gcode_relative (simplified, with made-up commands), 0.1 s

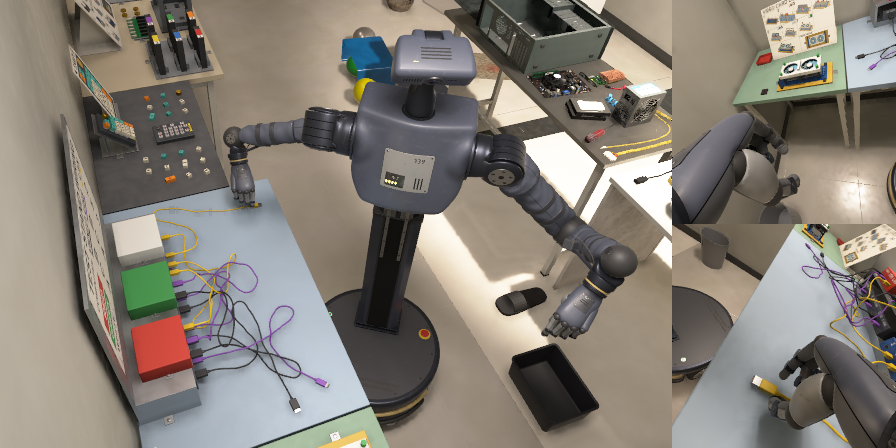R -91 -498 33, -3 6 -100, 90 43 0, 15, tips 15 26 124, 15 68 126, 6 44 74, -10 40 66, -21 39 60. L 365 400 292, -8 -18 -98, -90 43 0, 16, tips 15 -25 124, 15 -70 125, 6 -43 74, -10 -40 66, -21 -39 60. Base. Camera 1197 -2 1423, -67 -10 -74, -21 98 5

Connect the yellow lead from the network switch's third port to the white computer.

T1 G91 G1 X-0.3 Y0.5 Z-4.3 A0.0 B0.0 C0.0 S14.6
T2 G91 G1 X0.0 Y0.0 Z0.0 A0.0 B0.0 C0.0 S16.5
